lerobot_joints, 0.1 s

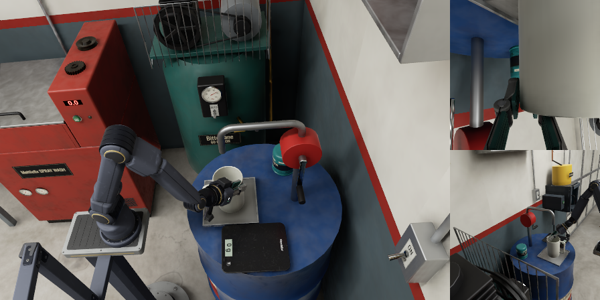R joints 13 21 11 139 -65 -41 20, 503 122 141, 55 61 -57, -74 68 1, 13. Camera 535 -539 1073, -6 66 -75, 100 -1 -9
{"j1.pos": 13.1, "j2.pos": 21.1, "j3.pos": 10.7, "j4.pos": 139.3, "j5.pos": -65.0, "j6.pos": -41.1, "j7.pos": 20.3, "grip.pos": 14}

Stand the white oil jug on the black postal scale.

{"j1.pos": 13.2, "j2.pos": 21.0, "j3.pos": 10.6, "j4.pos": 139.4, "j5.pos": -65.0, "j6.pos": -41.1, "j7.pos": 20.3, "grip.pos": 0}
